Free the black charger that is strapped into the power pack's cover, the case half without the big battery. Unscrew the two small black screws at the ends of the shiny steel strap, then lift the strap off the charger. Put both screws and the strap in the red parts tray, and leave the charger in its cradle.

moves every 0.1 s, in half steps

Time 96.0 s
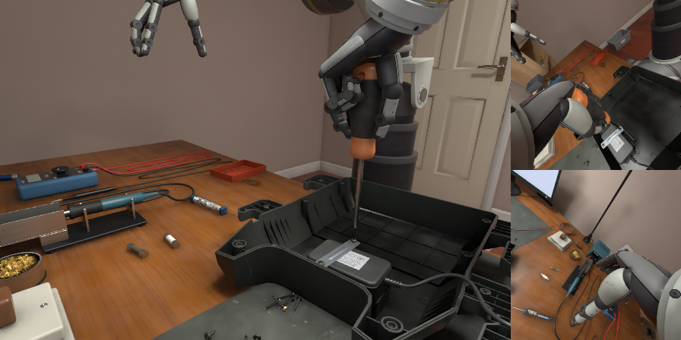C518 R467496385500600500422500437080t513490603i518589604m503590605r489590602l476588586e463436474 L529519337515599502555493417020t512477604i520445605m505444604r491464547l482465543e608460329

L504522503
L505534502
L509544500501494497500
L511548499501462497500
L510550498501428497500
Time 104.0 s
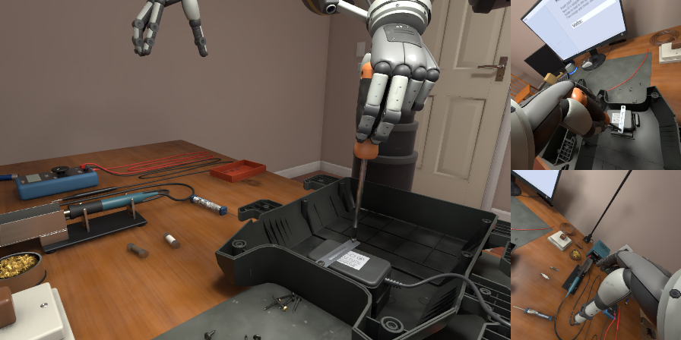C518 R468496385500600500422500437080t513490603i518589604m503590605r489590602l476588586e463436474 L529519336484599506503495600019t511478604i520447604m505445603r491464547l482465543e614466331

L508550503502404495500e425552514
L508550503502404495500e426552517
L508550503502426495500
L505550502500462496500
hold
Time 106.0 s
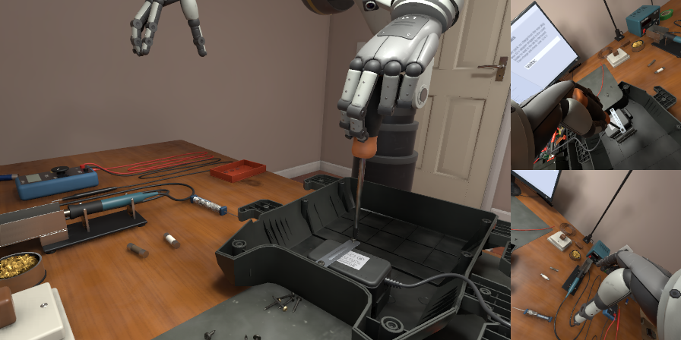C518 R467496384500600500422500437080t513490603i518589604m503590605r489590602l476588586e463435474 L528518335497599514577494563020t512477604i520446604m505444604r491464547l482465543e624459331

L497500499501588502500
L496500497500578500500
L496502497502574499500
L497500499502574499500
L497500499500574500500
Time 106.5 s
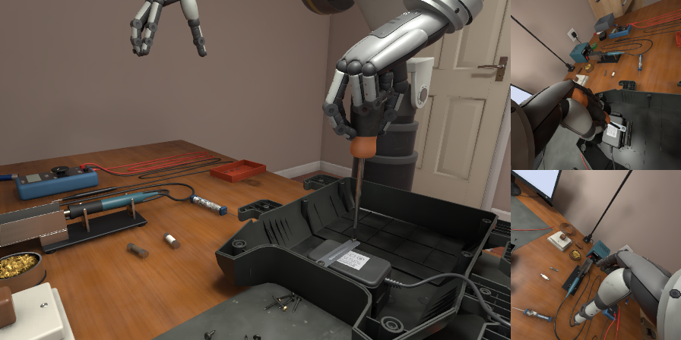C518 R467496384500600500422500437080t513490603i518589604m503590605r489590602l476588586e463435474 L528518335507599513600493496020t512477604i520446604m505444604r491464547l482465543e624455331

L498500501500578500500
L500502500500584500500
L500502500500592500500
L498502501500600500500e426510493
L498500501502586499500
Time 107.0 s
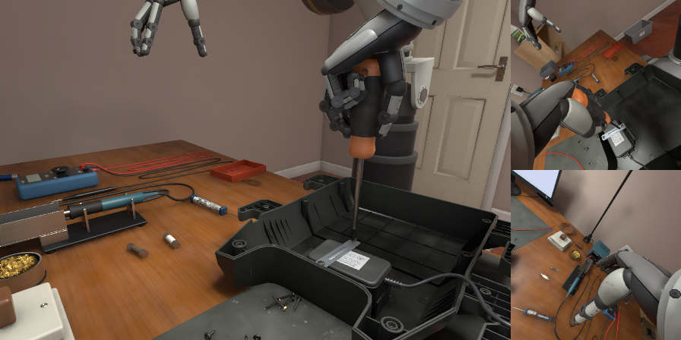C518 R467497384500600500422500437080t513490603i518589604m503590605r489590602l476588586e463436474 L528518335515599504565493424020t512477604i520446604m505444604r491464547l482465543e611458329

L499500498500546500500
L502500499
hold
hold
L502502510
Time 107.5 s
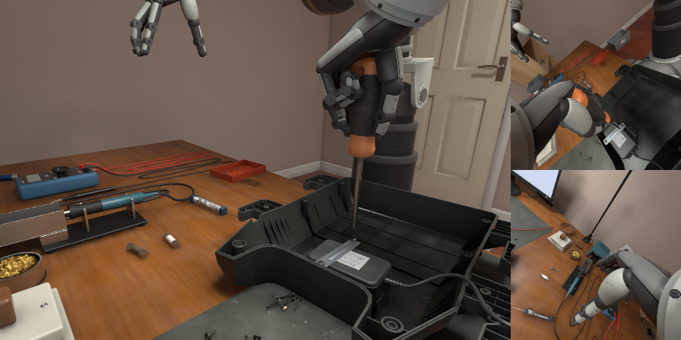C518 R467497385500600500422500437080t513490603i518589604m503590605r489590602l476588586e463436474 L528518335515599502555493417020t512477604i520446604m505444604r491464547l482465543e606459329

L509502518
L509502514
L503504505
L498506501
L500508500
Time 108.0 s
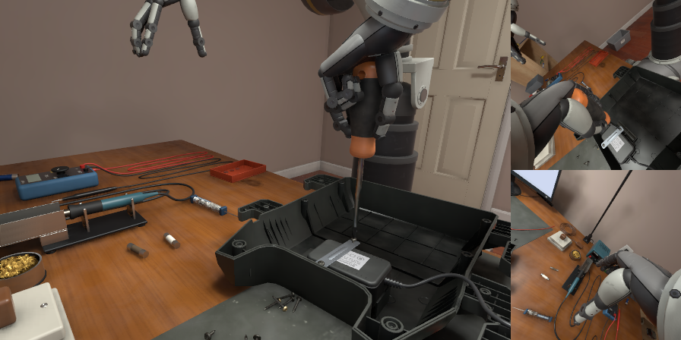C518 R467497384500600500422500437080t513490603i518589604m503590605r489590602l476588586e463436474 L529519337515599502555493417020t512477604i520446604m505444604r491464547l482465543e608459329

L503512501
L504520500
L507532501
L510544502501494497500
L509548500501462497500
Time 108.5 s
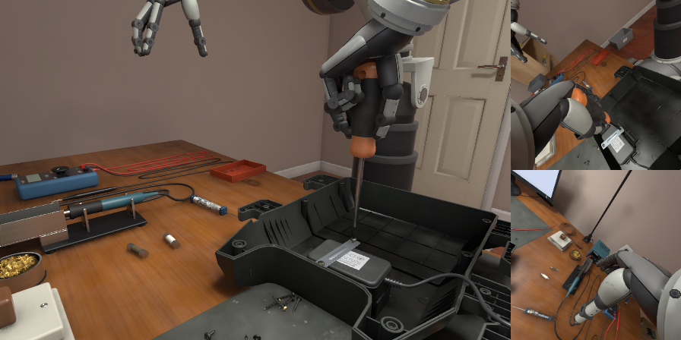C518 R468496385500600500422500437080t513490603i518589604m503590605r489590602l476588586e463436474 L529519338513599502560493420019t512478604i520447604m505445603r491464547l482465543e608459329

L510550498503428496500e553504504
L509550496503410496500e563498506
L509550496503408496500e559496507
L510550498504416498500
L513550498504424498500
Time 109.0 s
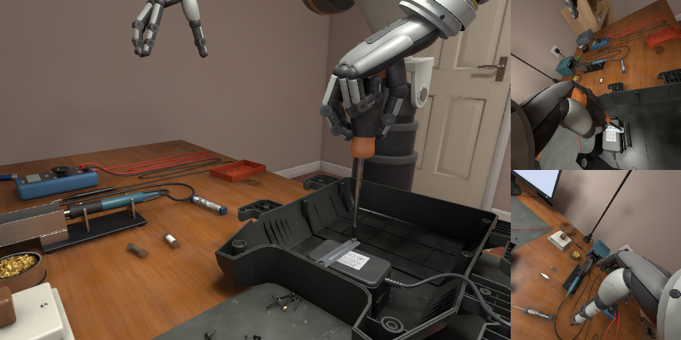C518 R468497385500600500422500437080t513490603i518589604m503590605r489590602l476588586e463436474 L528519337508599511598495479019t512478604i520447604m505445603r491464547l482465543e622456330

L513550498503426496500
L511550499503426496500
L511550499503426496500
L513550498503422496500
L512550497503418496500
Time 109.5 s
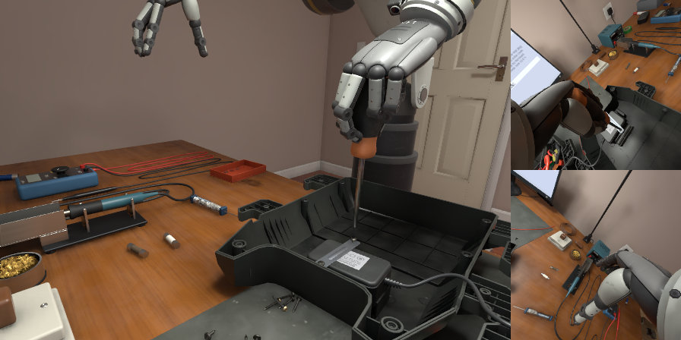C518 R468497385500600500422500437080t513490603i518589604m503590605r489590602l476588586e463436474 L529519337497599514586496551019t512477604i520447604m505444603r491464547l482465543e626457332

L510550498503412496500
L510550498503406496500
L511550499503404496500
L511550499501404497500
L511550499501404497500e430546502
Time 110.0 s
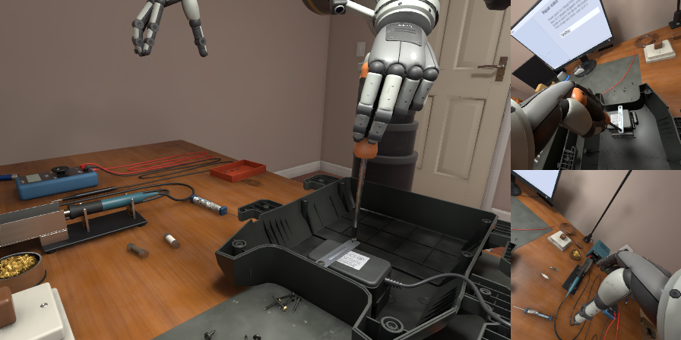C518 R468496385500600500422500437080t513490603i518589604m503590605r489590602l476588586e463436474 L529519336485599507518495598019t512478604i520447604m505445603r491464547l482465543e617465331

L509550500503404496500e426544507
L507550501503404496500e424550512
L508550503502404495500e428552517
L508550503502428495500
L505550502502466495500
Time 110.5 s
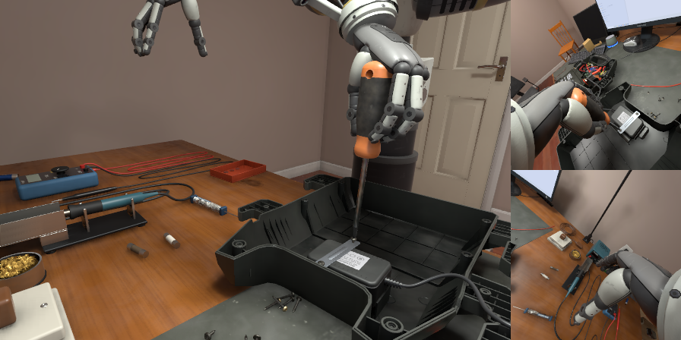C518 R468496385500600500422500437080t513490603i518589604m503590605r489590602l476588586e463436474 L530519336483598497449493586019t511478604i520447604m505445603r491464547l482465543e600472333

hold
hold
L503546501
L499524498502494495500
L496500495502488495500e482494500
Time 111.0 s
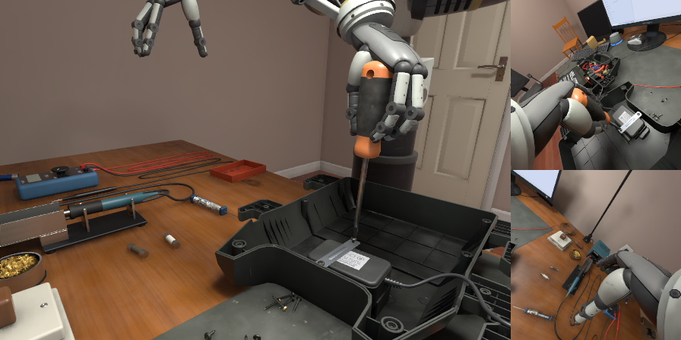C518 R468497385500600500422500437080t513490603i518589604m503590605r489590602l476588586e463436474 L530519336484599497443493582019t512478604i520446604m505444603r491464547l482465543e599473333

L494496496
L497496499499504498500
L500496500500544500500e527476492
L498498496500582500500
L497502495500602500500
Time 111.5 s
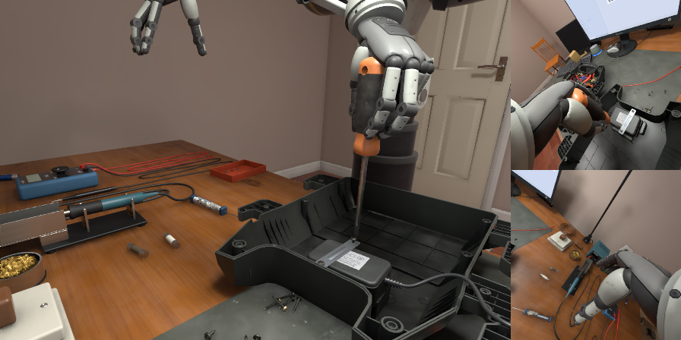C518 R467496384500600500422500437080t513490603i518589604m503590605r489590602l476588586e463436474 L529518335485599503479494598020t512477604i520446604m505444604r491464547l482465543e603468331

L496502497500606500500
L497502499500606500500e580464500
L497502499500606500500
L497502499500606500500
L497502499502604499500e544466504
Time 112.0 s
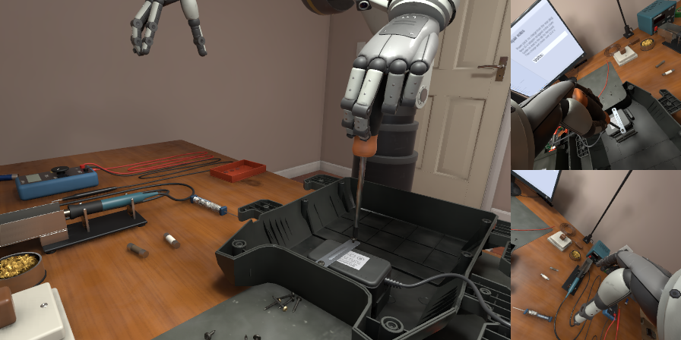C518 R467496385500600500422500437080t513490603i518589604m503590605r489590602l476588586e463436474 L528518335495599513570494571020t512477604i520446604m505444604r491464547l482465543e623460331

L496500497502594499500
L496500497501582502500
L497502499501576502500
L499502498500574500500
L497500499500574500500
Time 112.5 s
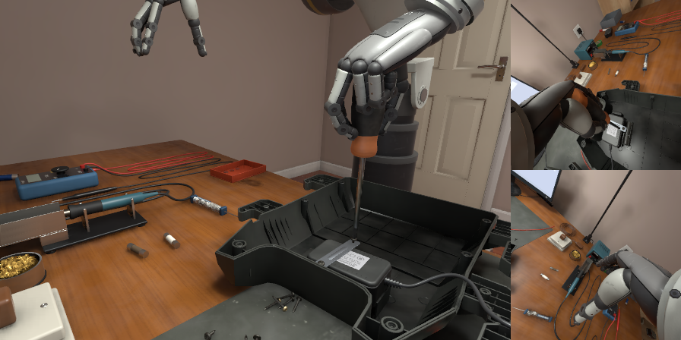C518 R467496384500600500422500437080t513490603i518589604m503590605r489590602l476588586e463436474 L528518335506599513600493504020t512477604i520446604m505444604r491464547l482465543e625455331

L497500499502576499500
L498502501502582499500
L498502501500588500500e446510493
L498502501500596500500
L500500500500598500500
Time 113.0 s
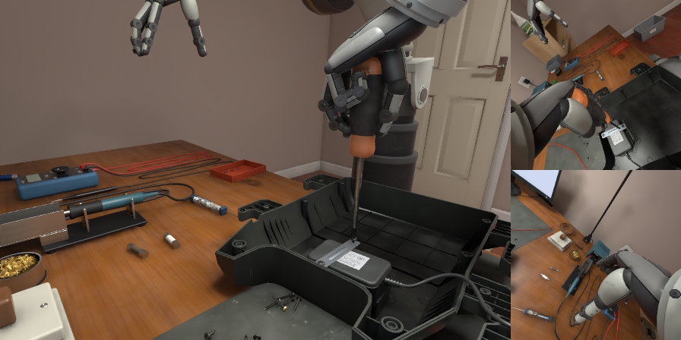C518 R467496385500600500422500437080t513490603i518589604m503590605r489590602l476588586e463436474 L528518335514599505571493430020t512477604i520446604m505444604r491464547l482465543e613458329

L501502502500566500500
L500500500500526500500
hold
hold
L502502508
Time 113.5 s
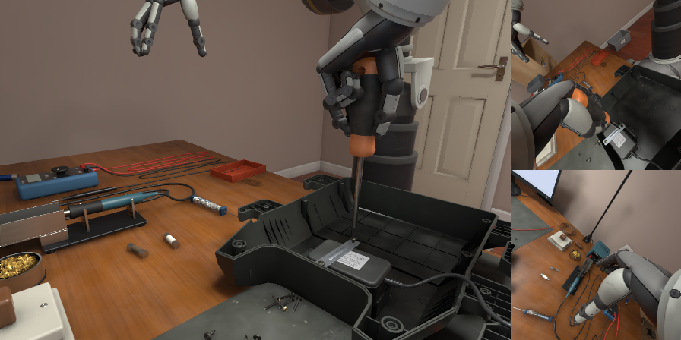C518 R467497385500600500422500437080t513490603i518589604m503590605r489590602l476588586e463436474 L528518335515599502555494417020t512477604i520446604m505444604r491464547l482465543e606459329

L506502517
L508502512
L504504505
L500506500
L498508501
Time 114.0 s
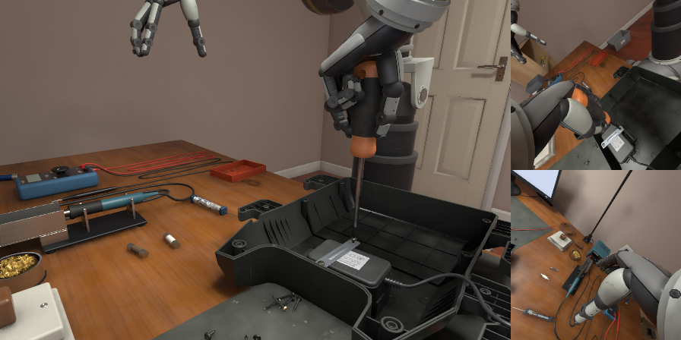C518 R467497384500600500422500437080t513490603i518589604m503590605r489590602l476588586e463436474 L529519337515599502555493417020t512477604i520446604m505444604r491464547l482465543e608459329

L501512502
L505520502
L507532501
L508544503501494497500
L509548500501462497500e529506501
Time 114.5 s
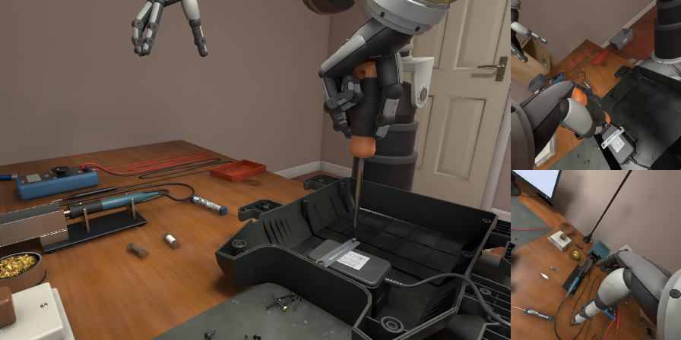C518 R468496385500600500422500437080t513490603i518589604m503590605r489590602l476588586e463436474 L529519338514599502560494420019t512478604i520447604m505445603r491464547l482465543e608460330

L510550498501428497500e555500503
L511550495503412496500e564500505
L512550497504408498500e559500507
L510550498504416498500e548498508
L513550498503424496500
